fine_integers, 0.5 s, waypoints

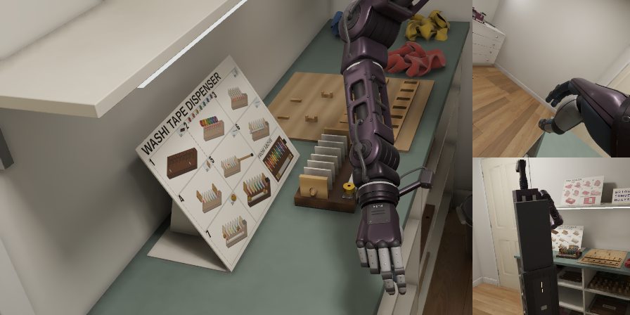R 410 -10 133, 15 41 -90, 64 66 41, 32, tips 12 17 105, 20 61 105, 5 62 105, -8 34 56, -18 33 50. Base. Camera 847 486 785, -33 -78 -53, -87 47 -14
40963,-1017,13338,-10887,-28471,-7051,3172,1200,1714,10452,2044,6123,10545,515,6170,10509,-815,3393,5556,-1761,3267,5018,0,0,0

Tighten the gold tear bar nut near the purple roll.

33430,-17788,10663,-9104,-31322,-7274,3192,1221,1761,10432,2040,6064,10548,512,6172,10506,-819,3406,5500,-1740,3259,5015,-7,13,1
